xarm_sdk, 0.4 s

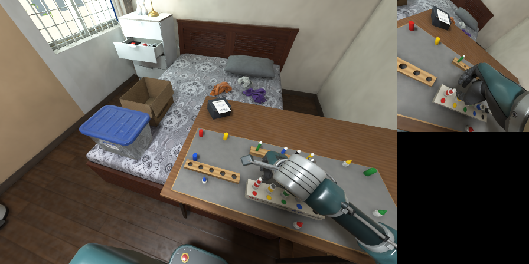R 423 -126 955, -1 0 -100, 100 -6 -1, 15, tips 15 31 124, 24 62 125, 6 61 126, -10 40 66, -21 39 60. Base. Camera 127 20 1445, 63 20 -75, 31 -95 0
arm.set_servo_cartesian([423.2, -126.0, 954.5, -179.7, 0.1, 86.3])
arm.set_gripper_position(132)
arm.move_thumb(14.9, 31.4, 124.2)
arm.move_index(23.7, 61.9, 125.3)
arm.move_middle(6.0, 60.7, 125.8)
arm.move_ring(-9.6, 40.2, 65.7)
arm.move_little(-21.4, 39.2, 59.6)
base.move(0.0, 0.0, 0.0)

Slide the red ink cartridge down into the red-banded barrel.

arm.set_servo_cartesian([420.2, -120.7, 947.0, -179.7, 0.1, 86.3])
arm.set_gripper_position(16)
arm.move_thumb(15.0, 37.7, 124.2)
arm.move_index(23.8, 54.2, 125.4)
arm.move_middle(6.0, 53.6, 125.1)
arm.move_ring(-9.6, 40.3, 65.6)
arm.move_little(-20.7, 39.5, 59.1)
